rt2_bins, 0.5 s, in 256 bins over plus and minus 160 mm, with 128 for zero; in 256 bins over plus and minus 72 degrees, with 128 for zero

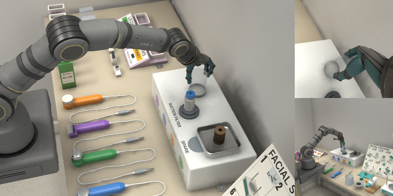R 643 82 65, 0 1 -100, 94 34 0, 55, tips 12 6 104, 17 74 106, 4 73 106. Base. Camera 248 -866 960, 17 70 -70, 97 -25 -1

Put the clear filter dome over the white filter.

0 128 128 129 128 128 128 144 130 149 124 128 115 127 128 122 127 128 128 128
